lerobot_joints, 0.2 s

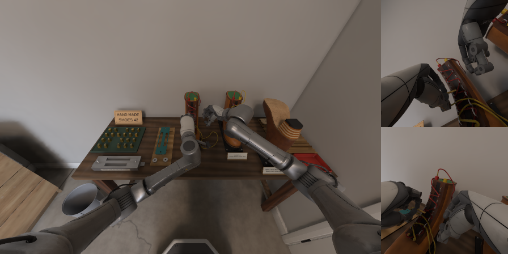R joints 38 38 -38 111 33 -52 53, 701 -80 159, 18 49 -85, 92 22 33, 5, tips 17 35 123, 18 67 124, 7 47 80, -11 43 72. L joints 31 11 -51 94 -56 -70 77, 693 16 156, 80 13 -59, -58 -7 -81, 0, tips 18 -44 123, 19 -59 125, 7 -49 68, -12 -47 60. Torso joints 670. Base. Head 0 42. Camera 139 -1 616, 74 0 -67, 0 -100 0
{"right_j1.pos": 37.8, "right_j2.pos": 38.0, "right_j3.pos": -38.1, "right_j4.pos": 110.6, "right_j5.pos": 33.4, "right_j6.pos": -52.1, "right_j7.pos": 52.8, "right_grip.pos": 5, "right_thumb_x.pos": 17.1, "right_thumb_y.pos": 35.3, "right_thumb_z.pos": 122.6, "right_index_x.pos": 18.5, "right_index_y.pos": 66.7, "right_index_z.pos": 124.0, "right_middle_x.pos": 7.1, "right_middle_y.pos": 46.9, "right_middle_z.pos": 79.7, "right_ring_x.pos": -10.6, "right_ring_y.pos": 43.5, "right_ring_z.pos": 71.6, "left_j1.pos": 31.2, "left_j2.pos": 10.6, "left_j3.pos": -50.6, "left_j4.pos": 93.5, "left_j5.pos": -55.7, "left_j6.pos": -70.1, "left_j7.pos": 76.7, "left_grip.pos": 0, "left_thumb_x.pos": 18.4, "left_thumb_y.pos": -43.6, "left_thumb_z.pos": 123.0, "left_index_x.pos": 19.1, "left_index_y.pos": -58.5, "left_index_z.pos": 124.5, "left_middle_x.pos": 7.2, "left_middle_y.pos": -48.7, "left_middle_z.pos": 67.6, "left_ring_x.pos": -11.5, "left_ring_y.pos": -46.6, "left_ring_z.pos": 60.4, "t1.pos": 670.4, "forward.pos": 0.0, "left.pos": 0.0, "turn_left.pos": 0.0, "pan.pos": 0.0, "tilt.pos": 42.0}

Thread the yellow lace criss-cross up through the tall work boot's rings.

{"right_j1.pos": 39.2, "right_j2.pos": 38.6, "right_j3.pos": -36.8, "right_j4.pos": 107.8, "right_j5.pos": 43.0, "right_j6.pos": -51.4, "right_j7.pos": 53.3, "right_grip.pos": 5, "right_thumb_x.pos": 16.8, "right_thumb_y.pos": 35.1, "right_thumb_z.pos": 122.7, "right_index_x.pos": 18.5, "right_index_y.pos": 66.6, "right_index_z.pos": 124.0, "right_middle_x.pos": 7.0, "right_middle_y.pos": 47.0, "right_middle_z.pos": 79.6, "right_ring_x.pos": -10.6, "right_ring_y.pos": 43.2, "right_ring_z.pos": 71.5, "left_j1.pos": 31.3, "left_j2.pos": 9.0, "left_j3.pos": -49.5, "left_j4.pos": 90.1, "left_j5.pos": -58.2, "left_j6.pos": -69.6, "left_j7.pos": 84.0, "left_grip.pos": 0, "left_thumb_x.pos": 19.4, "left_thumb_y.pos": -51.1, "left_thumb_z.pos": 120.1, "left_index_x.pos": 20.5, "left_index_y.pos": -51.4, "left_index_z.pos": 120.8, "left_middle_x.pos": 7.2, "left_middle_y.pos": -48.7, "left_middle_z.pos": 67.5, "left_ring_x.pos": -11.5, "left_ring_y.pos": -46.6, "left_ring_z.pos": 60.3, "t1.pos": 670.3, "forward.pos": 0.0, "left.pos": 0.0, "turn_left.pos": 0.0, "pan.pos": 0.0, "tilt.pos": 41.9}
